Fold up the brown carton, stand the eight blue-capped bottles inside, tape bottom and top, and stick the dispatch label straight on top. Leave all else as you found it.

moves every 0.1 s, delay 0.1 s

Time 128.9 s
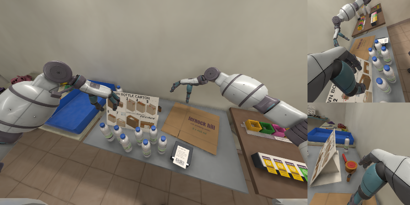C547 R547628394470594483429490570119t521486652i533629654m509630655e641581289 L436605340500600500403500476045t522474653i533410654m509409654e350599258 E500546

R493496508501497495500e492491513
R493495508501498495500e493491512
R494496507501498495500e494491511
R495497506502498495500e495492510
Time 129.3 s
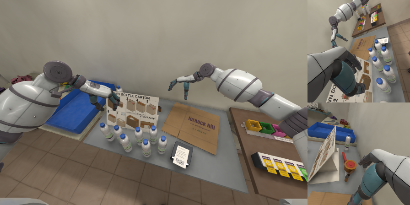C547 R544626398478596484426494567119t521486652i533629654m509630655e637577295 L436605340500600500403500476045t522474653i533410654m509409654e350599258 E500546

R496495506502498496500e495492509
R497497505501499497500e495494508
R497497505501499497500e496494507
R498498504501499497500
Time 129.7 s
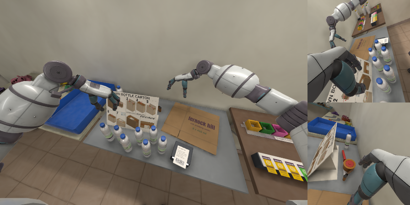C547 R543625400485598486424498565119t521486652i533629654m509630655e635574299 L436605340500600500403500476045t522474653i533410654m509409654e350599258 E500546

R498497504
R498498503500500499500
R499500501500500499500
hold
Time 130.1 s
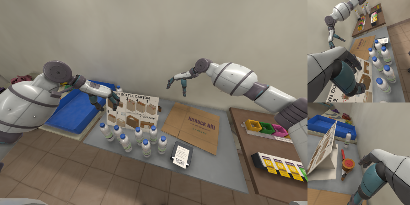C547 R542624402488598486423499564119t521486652i533629654m509630655e634572301 L436604340500600500403500476045t522474653i533410654m509409654e350599258 E500546

R500500500
hold
hold
R495504503500499499500
R488508507
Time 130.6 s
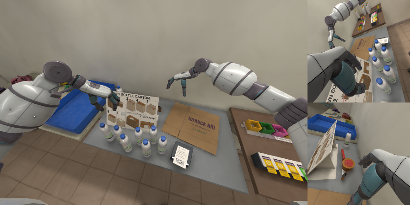C547 R542624402489598486423500564119t521486652i533629654m509630655e633572301 L436605340500600500403500476045t522474653i533410654m509409654e350599258 E500546

R479516512500499500500
R472522518e475508518
R466527521501499500500
R463526523501498500500
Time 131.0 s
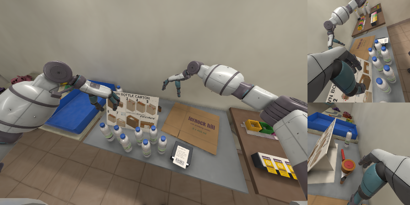C547 R532632408489598486422500563119t521486652i533629654m509630655e626575307 L436605340500600500403500476045t522474653i533410654m509409654e350599258 E500546

R462530521
R462529520501499499500
R464526517
R465524513e467508514
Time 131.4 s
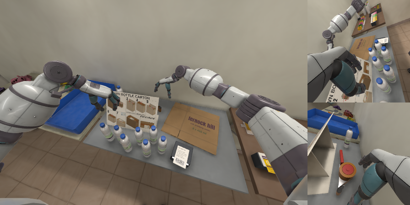C547 R516644417490598485421501561119t521486652i533629654m509630655e609581316 L436605340500600500403500476045t522474653i533410654m509409654e350599258 E500546

R466524510501501500500
R467523508
R468523507501501500500
R468522507501502500500
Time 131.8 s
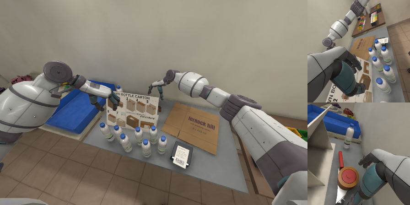C547 R501654421490598486421501561119t521486652i533629654m509630655e594585322 L436605340500600500403500476045t522474653i533410654m509409654e350599258 E500546

R470521506
R474519505
R481514504
R487508503501501500500e488500503
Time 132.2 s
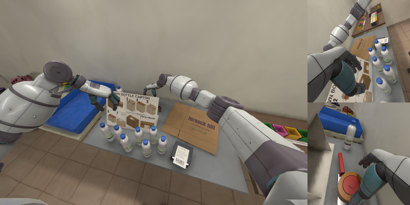C547 R489663423490598486422501563119t521486652i533629654m509630655e581590324 L436605340500600500403500476045t522474653i533410654m509409654e350599258 E500546

R495504501
R499501500
hold
hold
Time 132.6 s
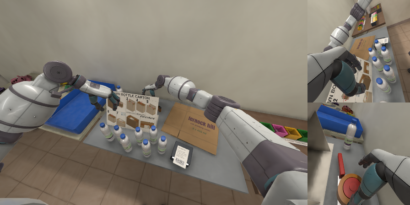C547 R487664424490599487423500563119t521486652i533629654m509630655e577590325 L436605340500600500403500476045t522474653i533410654m509409654e350599258 E500546

R500506500499499501500
R501513499498498502500
R501521498498498502500
R502524499498499502500
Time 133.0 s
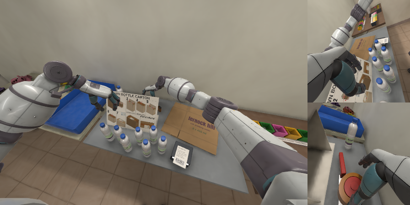C547 R487668423488598485421500562119t521486652i533629654m509630655e576592325 L436605340500600500403500476045t522474653i533410654m509409654e350599258 E500546

R502525499498499501500
R501523499
R500519500
R500514500500500500500i501496501m500498500
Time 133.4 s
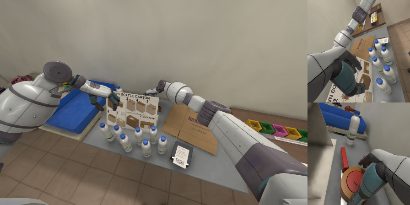C547 R488678423487598482421500561119t521486652i533629654m509630655e570596323 L436605340500600500403500476045t522474653i533410654m509409654e350599258 E500546

R500509500i501492501m500495500
R500507500
Ri500495500m500495500
Ri500496500m500495500
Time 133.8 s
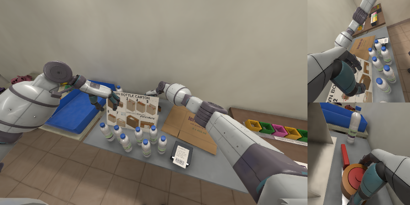C546 R487681423487598482421501561119t522485651i534621655m509626654e567598323 L436605340500600500403500476045t522474653i533410654m509409654e350599258 E500546

Ri500495500m500495500
Ri500501500m500495500
Rm500495500
Rm501495500
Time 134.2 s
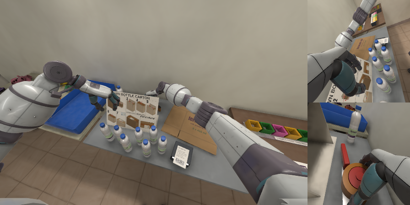C547 R487682423487598482421501561114t522485651i534620655m509619654e567598323 L436605340500600500403500476045t522474653i533410654m509409654e350599258 E500546

Rm501500500
Rt500512503i499494501m500495500
Rt500525505i499488502m500489500
Rt500533505i499484502m499484499
Ri499484501m499484499
Rt500531504i499481500m499480498
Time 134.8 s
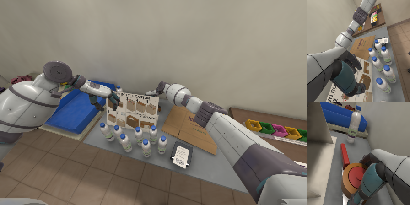C546 R487682423487598482421500561105t522492653i534619655m509617654e567598323 L436605340500600500403500476045t522474653i533410654m509409654e350599258 E500546

Ri499481501
Rt500529504
hold
R501498500
R502495500
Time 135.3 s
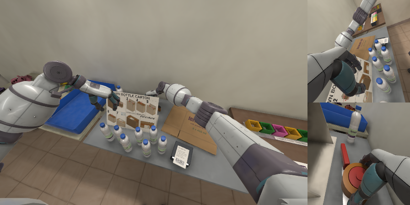C547 R487682423487598482421501561105t522492653i534618655m509617654e567598323 L436605340500600500403500476045t522474653i533410654m509409654e350599258 E500546

R508491500
R516486500500499500500e518493500
R526485499500498500500e525492499
R534484497500498501500e530495496
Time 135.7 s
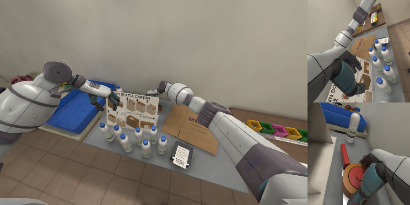C547 R491679422488598482420501560106t521492653i534618655m508617654e572597323 L436605340500600500403500476045t522474653i533410654m509409654e350599258 E500546

R540488494e535498492
R542491492e537498489
R542496489499501500500e538500487
R542497488e538501486
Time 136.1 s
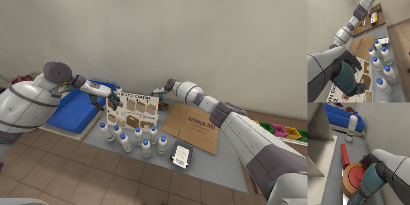C547 R507674421487598483419500559106t521492653i534618655m508617654e586595320 L436605341500600500403500476045t522474653i533410654m509409654e350599258 E500546

R542497488499502501500e537500484
R542496488500502501500e536498483
R542495486500503500500
R540495482499503500500
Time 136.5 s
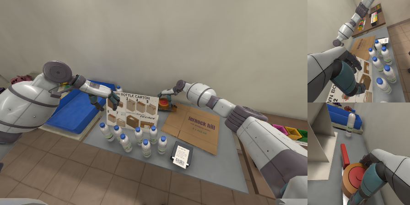C547 R525673416487598483421500561106t521492653i534618655m508617654e603595312 L436604340500600500403500476045t522474653i533410654m509409654e350599258 E500546

R538494479499504500500
R537492477499505500500
R537492476500505501500e539492473
R536493475500505501500e537491473
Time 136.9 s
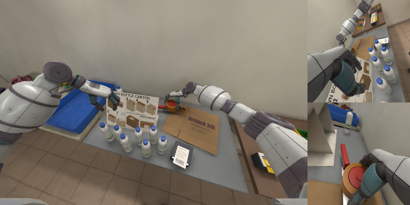C547 R542671407486598484425501566106t521492653i534618655m508617654e620594302 L436605340500600500403500476045t522474653i533410654m509409654e350599258 E500546

R535492475499504500500e534491472
R534493474499503500500e532491472
R533493472499502501500e531489471
R531492470
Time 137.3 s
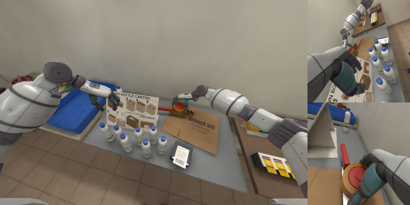C547 R557668397485598485429500571106t521492653i534618655m508617654e635590290 L436605340500600500403500476045t522474653i533410654m509409654e350599258 E500546

R529492468t501529504m500480499
R528493467499499500500
R528493466499498500500
R527493466499498500500
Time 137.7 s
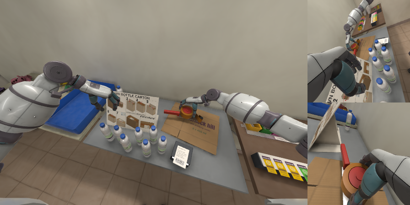C547 R570665383485598485430500571105t521492653i534618655m509617655e648585277 L436605340500600500403500476045t522474653i533410654m509409654e350599258 E500546

R527493466499498500500
R527493467500498501500
R525494469499498501500e518481473
R522494472499498500500
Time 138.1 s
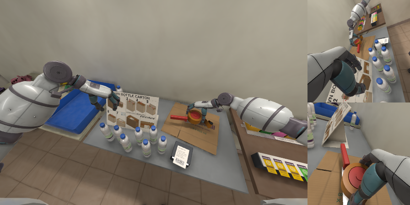C547 R582663369485598485428500569105t521492653i534618655m509617655e657579263 L436605340500600500403500476045t522474653i533410654m509409654e350599258 E500546

R516494481
R511497487499499500500
R505498494
hold
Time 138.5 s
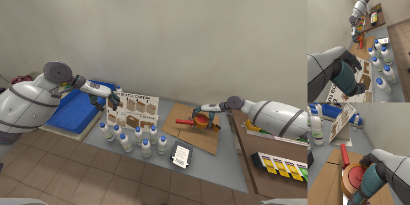C547 R590661360486598484426500568105t521492653i534618655m509617655e662573255 L436605340500600500403500476045t522474653i533410654m509409654e350599258 E500546

hold
R502498495500499501500
R504497488500498501500
R509496478500497500500
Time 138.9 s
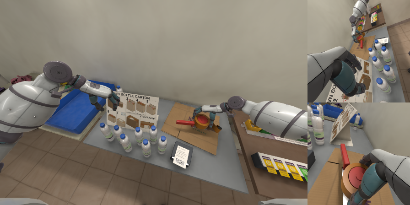C547 R590661358485598484426500567105t521492653i534618655m509617655e663572254 L436605340500600500403500476045t522474653i533410654m509409654e350599258 E500546

R512494470500495500500
R514493463499494500500t501527504i499481501
R515494459499493500500
R516494458499493500500
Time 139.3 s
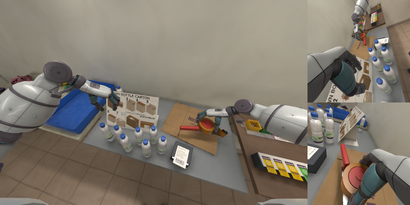C547 R595659346487598483422500562105t521492653i534618655m509617655e667566245 L436605340500600500403500476045t522474653i533410654m509409654e350599258 E500546

R516494458499493501500
R514494459499493501500
R510496458499493500500
R505499458499494500500
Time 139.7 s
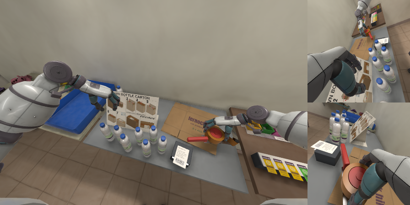C547 R602657328488598482415500553105t522492653i534618655m509617655e671555234 L436605340500600500403500476045t522474653i533410654m509409654e350599258 E500546

R499502457499494501500
R494504457499493501500
R492506458499493500500
R491510463499494500500
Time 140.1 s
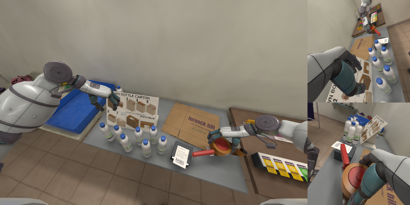C547 R602658310490598481411500545105t522492653i534618655m509617655e672544226 L436605340500600500403500476045t522474653i533410654m509409654e350599258 E500546

R491515468499496500500
R491521477
R493526485
R495529491
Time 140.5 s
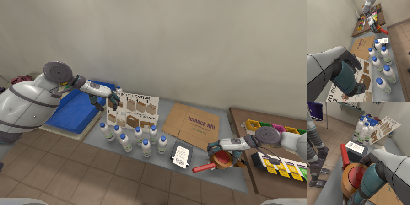C547 R599665296492598480408501540105t522492653i534618655m509617655e672542224 L436605340500600500403500476045t522474653i533410654m509409654e350599258 E500546

R496528495
R497523498
R499520499t501520503i499486501m499485499
R500513500t500507502i500495501m500495500
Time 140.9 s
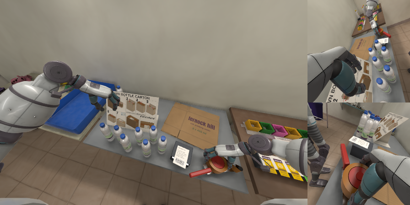C547 R597677293492598479408501540105t522492653i534618655m509617655e672550227 L436605340500600500403500476045t522474653i533410654m509409654e350599258 E500546

R500507500t500499500i500501500m500501500
R500502500
Rt500502501i500501500
Rm501500500
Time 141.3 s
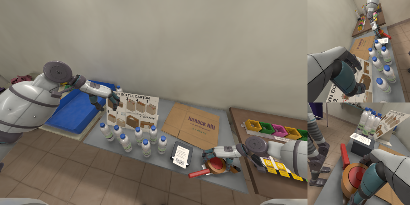C547 R597682293492598479408501540112t521487652i534620654m509619655e671553228 L436605340500600500403500476045t522474653i533410654m509409654e350599258 E500546

Rt501501500i500502500m500502500
R500499500t501500500i500507500m500508500
R500496500i500508500m500513500
R500487500t500498500i500505499m500509500
